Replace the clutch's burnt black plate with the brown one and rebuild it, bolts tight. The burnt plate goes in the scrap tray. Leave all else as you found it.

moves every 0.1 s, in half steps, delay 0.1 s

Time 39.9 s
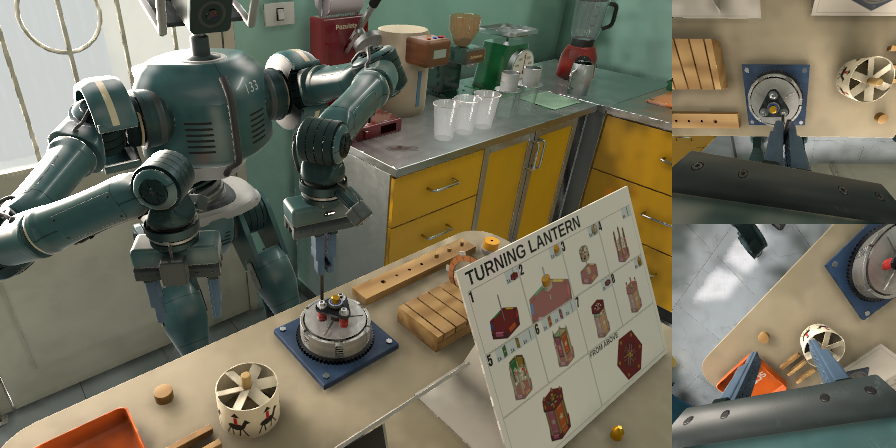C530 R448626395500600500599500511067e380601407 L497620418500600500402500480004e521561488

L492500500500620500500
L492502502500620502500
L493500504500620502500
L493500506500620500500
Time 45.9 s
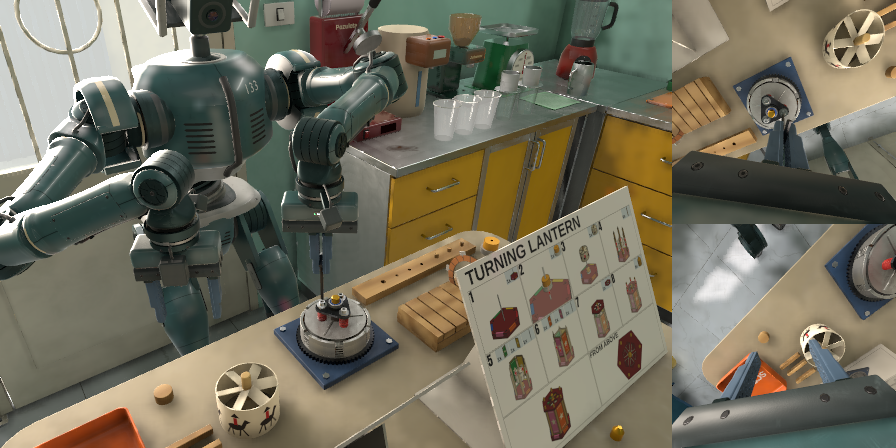C530 R448626395500600500599500511067e380601407 L496620418500600500403500524004e522563488

L493500504500620500500e504506499
L493500506500620500500e504504501
L496500507500620500500e507506502
L498500509502620501500
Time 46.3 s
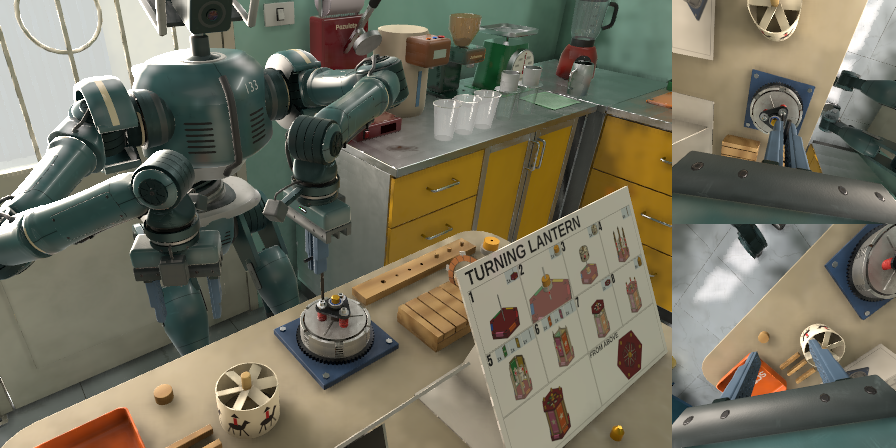C530 R448626395500600500599500511067e380601407 L494620419500600500457501590004e523565488

L500500508502618501500
L500500508500618502500
L500500508500620500500
L504500507500620500500
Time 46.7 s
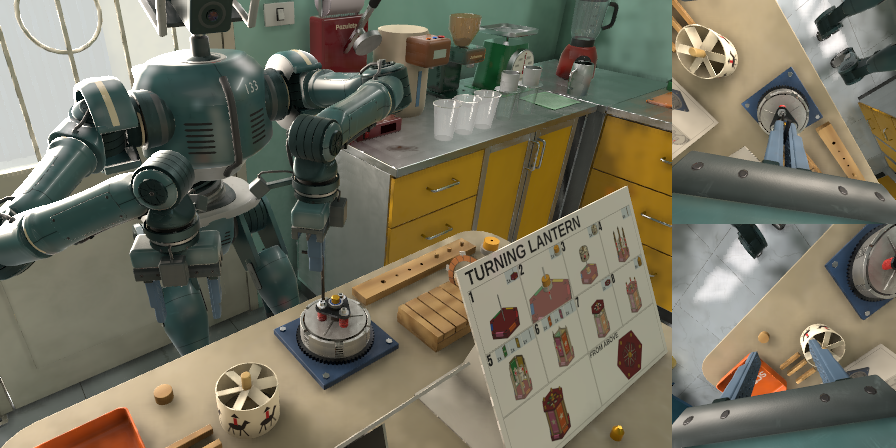C530 R448626395500600500599500511067e380601407 L495620421500600500542500591004e525568489

L506500507500620500500
L505500505500620502500
L505500503500612500500
L504502501500570500500
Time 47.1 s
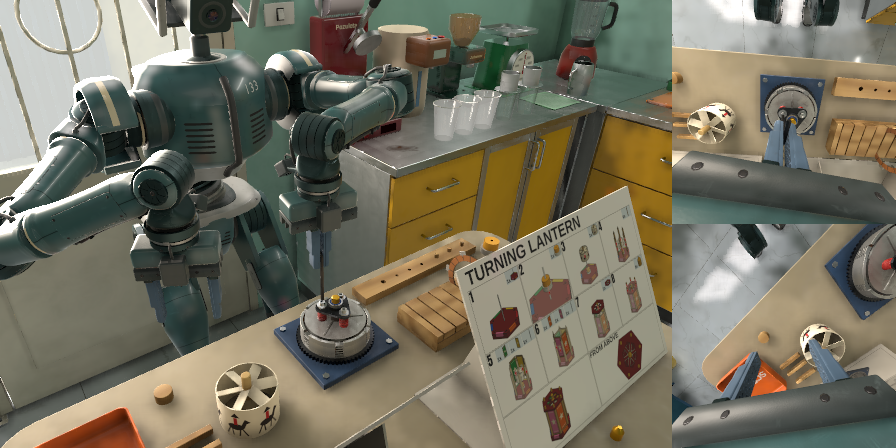C530 R448626395500600500599500511067e380601407 L496620422500600500596500528004e527570490

L502504501500526500500
L500506500
L500506500
L500506500
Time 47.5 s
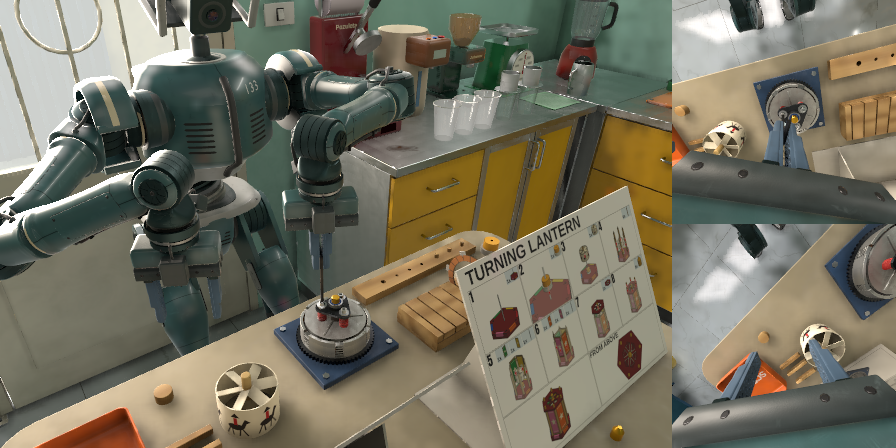C530 R448626395500600500599500511067e380601407 L496621422500600500599500517004e527571490

L500506500
hold
L500502500
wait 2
L498500499500454500500e495490497
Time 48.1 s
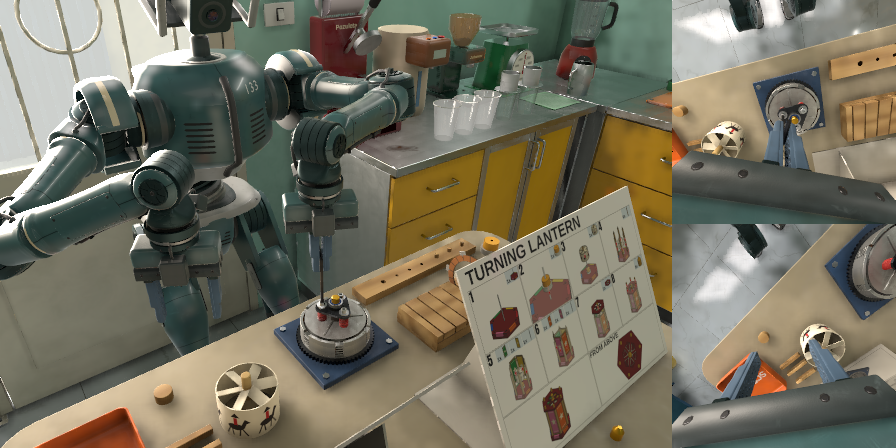C530 R448626395500600500599500511067e380601407 L496621422500600500599500517004e527571490

L495500497500408500500
L493500496500388500500
L495500495500388500500
L497500495500388498500
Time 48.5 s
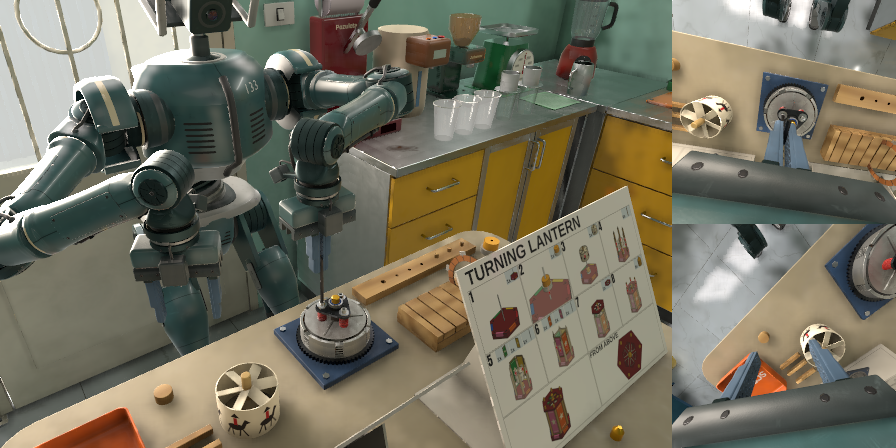C530 R448626395500600500599500511067e380601407 L495621421500600500569500572004e526569489

L499500494501388498500
L500500494502386500500
L502500493500386500500e491486496
L504500493500386498500
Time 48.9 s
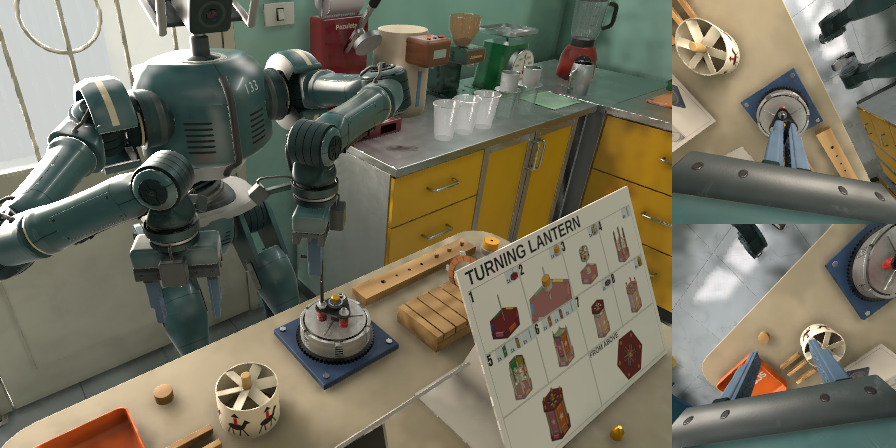C530 R448626395500600500599500511067e380601407 L494621420499600500494500600004e524567488

L505502495501386498500
L505502497501386498500
L507500496501388498500
L508500498500388500500
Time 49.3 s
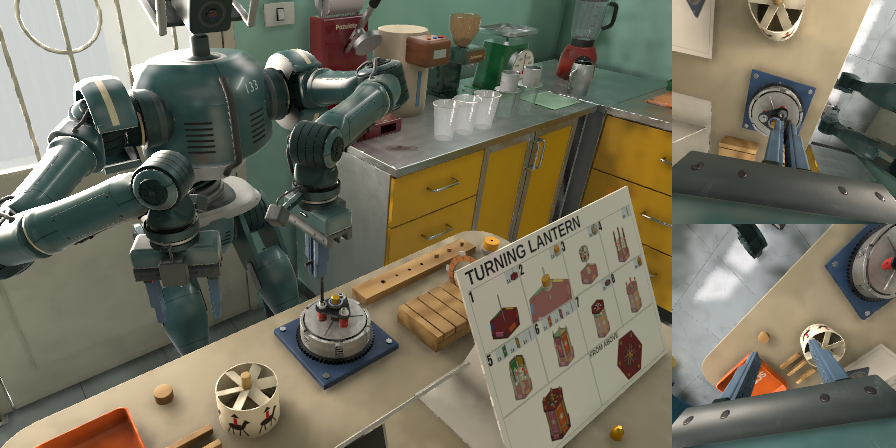C530 R448626395500600500599500511067e380601407 L495621418500600500422500563005e522565488

L508500498500386500500
L508502500500386500500e494482501
L509502502502386500500e495482503
L507502504501388498500
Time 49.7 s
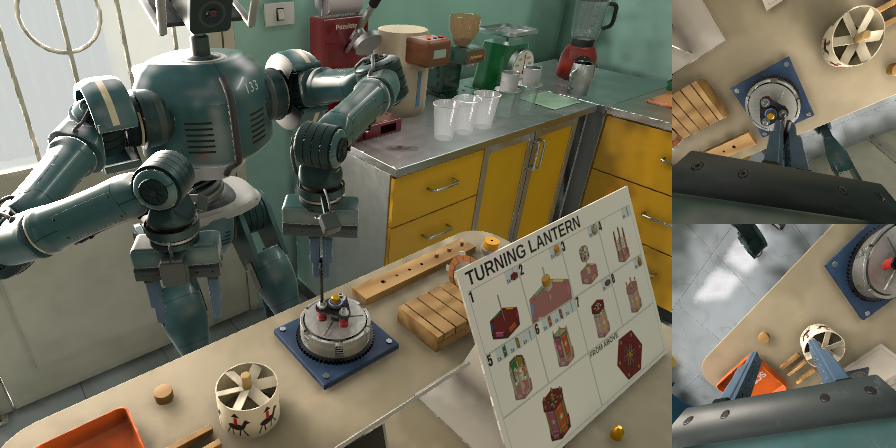C530 R448626395500600500599500511067e380601407 L497621418499600499401499485004e522562488

L507502504501388498500
L508502506500386498500
L506502507500386498500
L506502509500386500500
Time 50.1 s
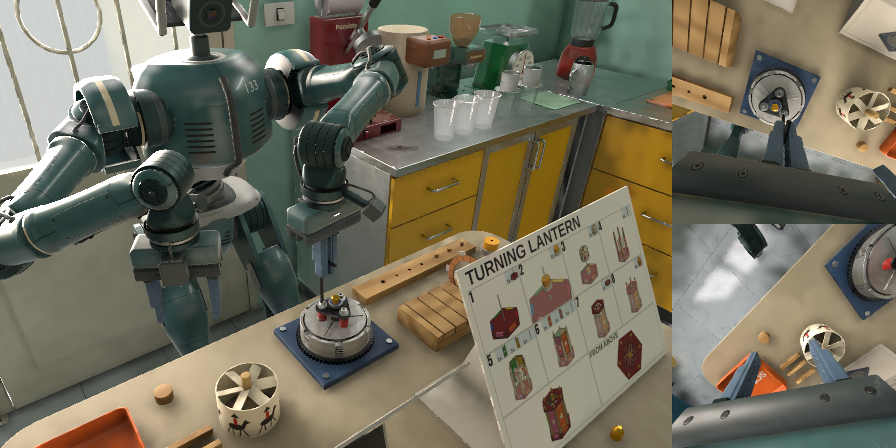C530 R448626395500600500599500511067e380601407 L498621419500600499445499417004e522559490

L504502509502386500500
L502502508501388498500
L500502508501388498500
L498500509501388498500e486474503
